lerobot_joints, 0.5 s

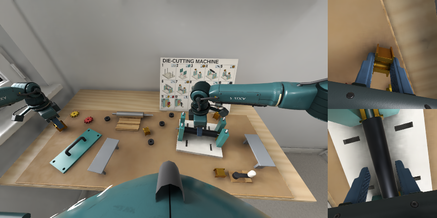R joints 87 31 -105 98 -98 84 -13, 449 -149 77, -2 -17 -98, -99 16 -1, 44. L joints 86 65 -110 63 -81 69 -39, 473 544 49, -1 1 -100, 58 81 0, 27. Torso joints 459. Base. Camera 112 3 539, 71 2 -71, 3 -100 0
{"right_j1.pos": 87.0, "right_j2.pos": 31.1, "right_j3.pos": -104.7, "right_j4.pos": 97.8, "right_j5.pos": -97.5, "right_j6.pos": 84.1, "right_j7.pos": -12.6, "right_grip.pos": 40, "left_j1.pos": 86.0, "left_j2.pos": 65.0, "left_j3.pos": -110.2, "left_j4.pos": 62.6, "left_j5.pos": -80.8, "left_j6.pos": 68.7, "left_j7.pos": -39.4, "left_grip.pos": 24, "t1.pos": 458.9, "forward.pos": 0.0, "left.pos": 0.0, "turn_left.pos": 0.0}

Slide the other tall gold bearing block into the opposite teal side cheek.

{"right_j1.pos": 88.9, "right_j2.pos": 36.0, "right_j3.pos": -100.4, "right_j4.pos": 92.8, "right_j5.pos": -94.3, "right_j6.pos": 85.6, "right_j7.pos": 12.8, "right_grip.pos": 40, "left_j1.pos": 97.0, "left_j2.pos": 68.1, "left_j3.pos": -108.9, "left_j4.pos": 82.3, "left_j5.pos": -86.2, "left_j6.pos": 78.8, "left_j7.pos": -17.7, "left_grip.pos": 0, "t1.pos": 460.9, "forward.pos": 0.0, "left.pos": 0.0, "turn_left.pos": 0.0}
